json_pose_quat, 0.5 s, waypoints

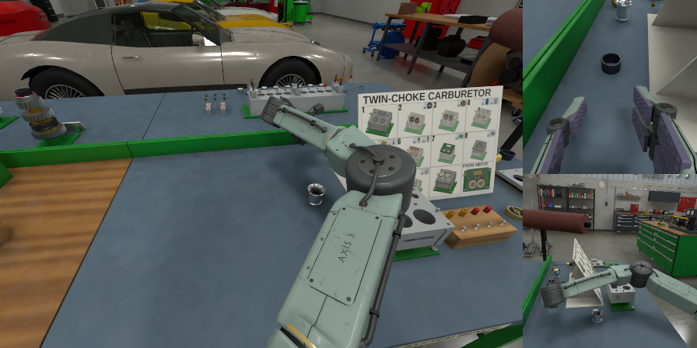R 822 -413 924, 5 -83 -56, -100 -7 1, 52. Base. Head -15 39. Camera 239 -21 1327, 75 -19 -63, -25 -97 0
{"arm": {"position": [0.822, -0.413, 0.924], "rotation": [0.323, 0.647, -0.600, 0.342], "gripper": 0.052}, "base": [0.000, 0.000, 0.000], "head": [-0.254, 0.684]}

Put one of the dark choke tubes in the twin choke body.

{"arm": {"position": [0.830, -0.538, 0.919], "rotation": [0.327, 0.638, -0.603, 0.350]}}
